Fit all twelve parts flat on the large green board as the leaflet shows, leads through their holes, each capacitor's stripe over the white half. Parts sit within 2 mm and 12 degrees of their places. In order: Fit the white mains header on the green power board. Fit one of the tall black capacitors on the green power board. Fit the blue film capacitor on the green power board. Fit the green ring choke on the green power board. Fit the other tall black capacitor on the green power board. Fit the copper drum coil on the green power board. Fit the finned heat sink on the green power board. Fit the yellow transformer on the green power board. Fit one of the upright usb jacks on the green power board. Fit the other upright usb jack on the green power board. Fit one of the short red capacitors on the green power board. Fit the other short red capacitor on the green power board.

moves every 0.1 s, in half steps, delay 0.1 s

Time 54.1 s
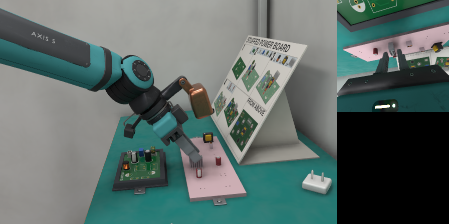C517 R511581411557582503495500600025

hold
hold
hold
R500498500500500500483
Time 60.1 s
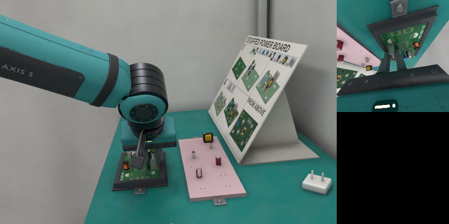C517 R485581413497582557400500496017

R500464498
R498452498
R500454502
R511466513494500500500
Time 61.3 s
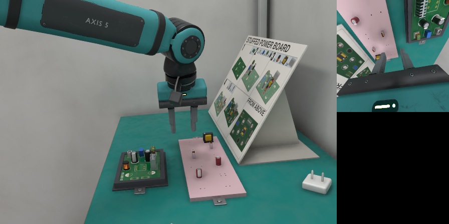C517 R509571435499598521400500495039

R578524576462500496500
R557532555472500497500
R538534538480500499500
R521526519
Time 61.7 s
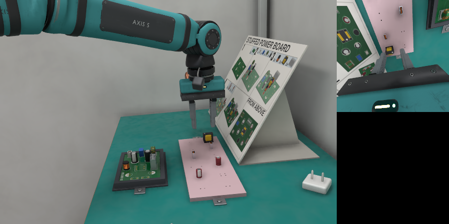C517 R520576446500600502400500495039

hold
hold
hold
hold
hold
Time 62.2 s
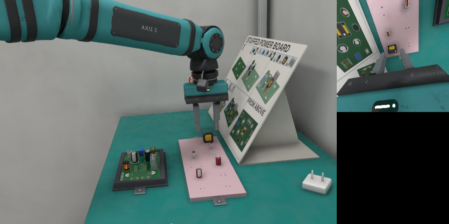C517 R521578448500600500400500495039

hold
hold
R500496496
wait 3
R498506498
R498516498
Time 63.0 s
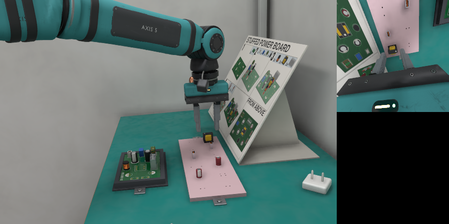C517 R521578447500600500400500495039

R498522498
R500522500
R500518500
R500512498
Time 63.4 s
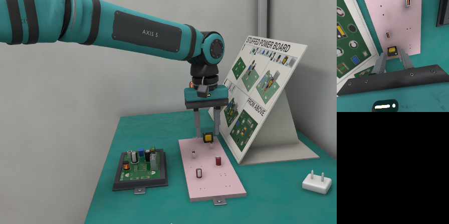C517 R521582448500600500400500495039

R498506498
hold
hold
R500498498500500500480
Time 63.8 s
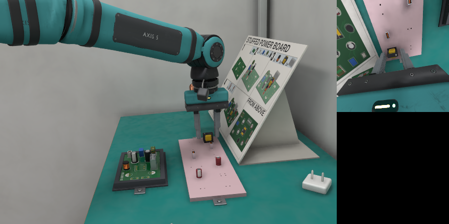C517 R521583448500600500400500495039

hold
hold
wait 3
R498474498500500500504
R496450496500502500500
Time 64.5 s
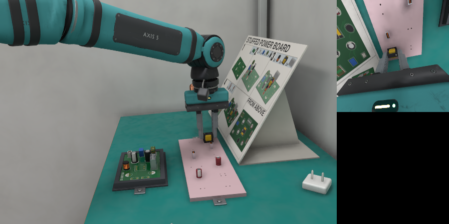C517 R521583448500600500400500495026

R485432487500514498500
R471430475500528498500
R449442455500550500500
R431458439500570500500
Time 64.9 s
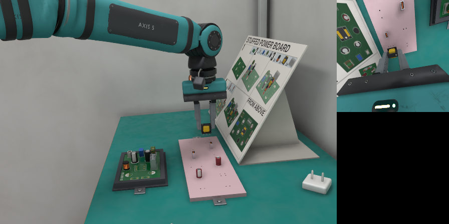C517 R518574445500600500400500505026

R415472427500588500500
R404482419500598500500
R400490416500604500500
R397496413500606500500
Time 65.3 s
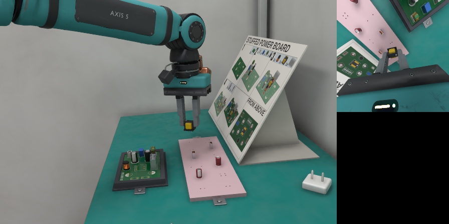C517 R505569434500600500415500552026

R397500414500606500500
R398506416500604500500
R408510423500594500500
R420514434499582502500
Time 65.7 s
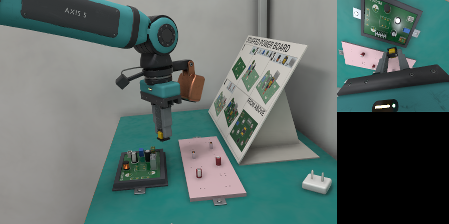C517 R488570420500600500459500591026

R442516451499560502500
R459518465500542502500
R477526480
R489534491
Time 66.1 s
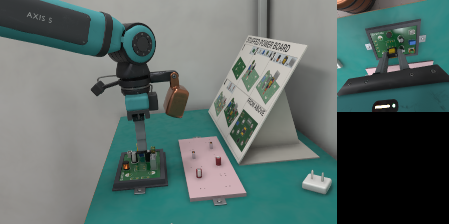C517 R478573412500600500492500600026

R496532496500504500500
R498524498
hold
hold
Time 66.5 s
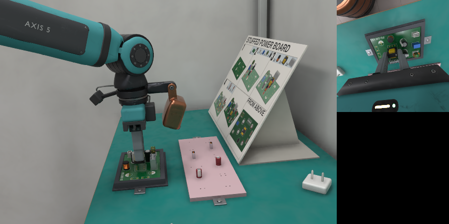C517 R478578412499600500495500600026

hold
hold
R498502500
R498504500500500502500
R498506500
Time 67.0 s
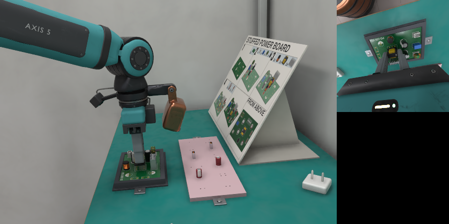C517 R477579412499600500495500600026

R500506498
R500506498
R498506498
R498506498
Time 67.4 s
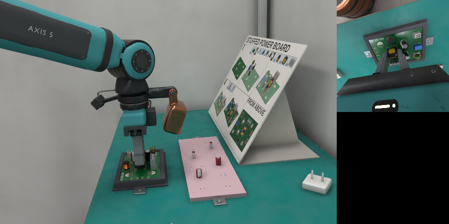C517 R478581412499600500495500600026

R498508498
hold
hold
hold
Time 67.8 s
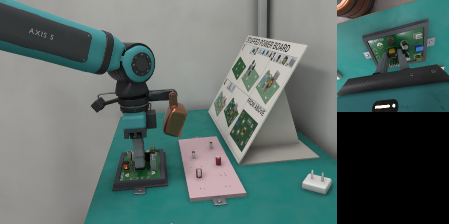C517 R478582412499600500495500600026

R498500498500500500510
R498500498500500500504
hold
hold
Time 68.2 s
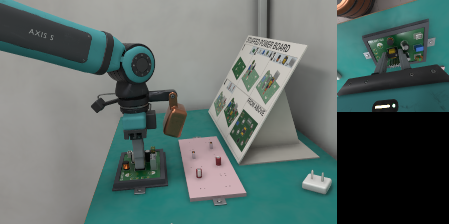C517 R478582412499600500495500600030

R500496500
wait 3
R498476498
R498456498
R498444498
R502448500
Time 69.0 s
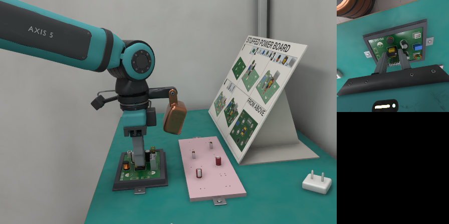C517 R477578412499600500495500600030

R516462507500500494500
R535474518501500484496
R564482533501500472500
R588484544502500462500
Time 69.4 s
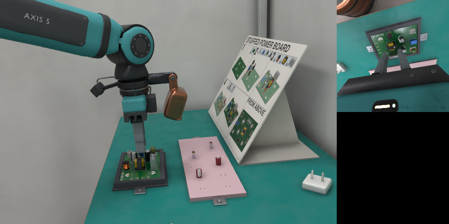C517 R481572414504600500495500600026

R609486555502500454500
R621490562502500448500
R627496566503500444500
R629502568503498444500
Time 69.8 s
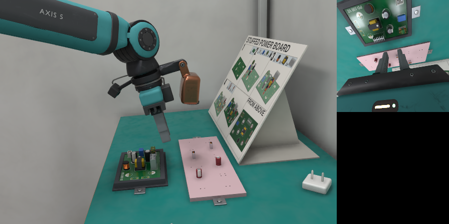C517 R499571423528596501496501600026

R617510561504498448500
R600518552504498454500
R574524540504500464500
R549526526501500476500
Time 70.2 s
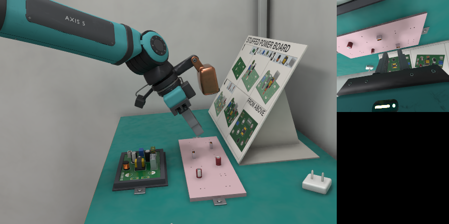C517 R518573432553585502495501600026

R527520513501500486500
R512510505
hold
hold
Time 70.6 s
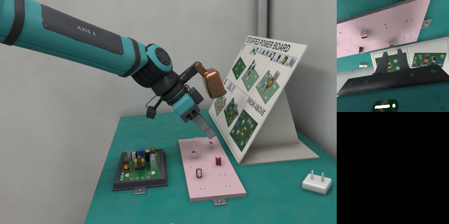C517 R523576435560580502495501600026

hold
R498514498
R498528498
R498534498
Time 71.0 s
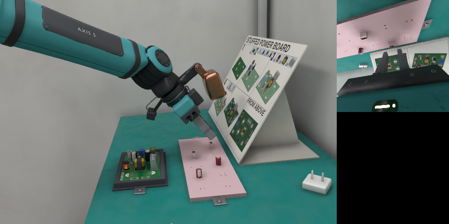C517 R523579435560580502495501600026

R500530498
R500520498
R500514498
R498506498
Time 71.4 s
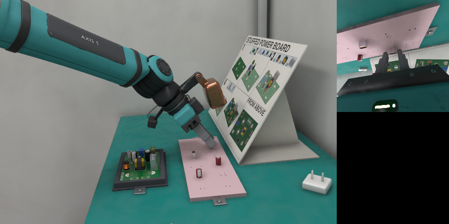C517 R523583435560580502495501600026

hold
hold
R500496498502500500482
R500498498
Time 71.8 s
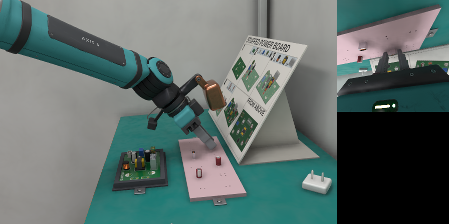C517 R523584435560580502495501600017

hold
hold
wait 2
R498474498
R496452496500498500500
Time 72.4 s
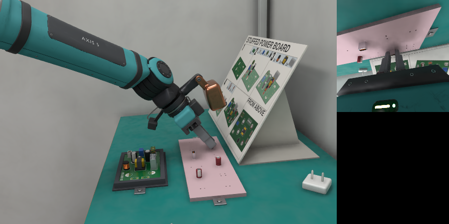C517 R523583435560580503495500600014

R488432489500490500500
R477430481500480500500
R460446469500462500500
R446460459500448500500
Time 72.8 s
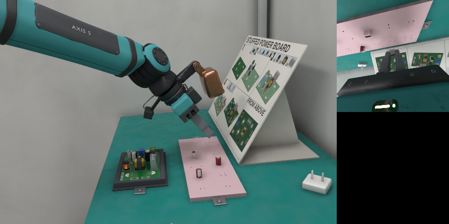C517 R520573433559580508485500599014

R436474452500440498500
R432482447502436499500
R431488448502436501500
R433492449502436501500
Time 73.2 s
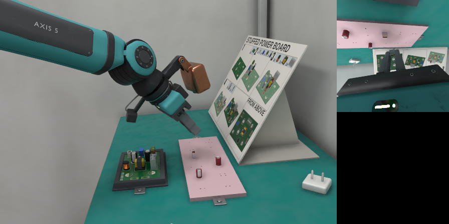C517 R509570425553580529452500588014

R433494452500436500500
R434496451500436500500
R432496450500436500500
R427498449500432500500
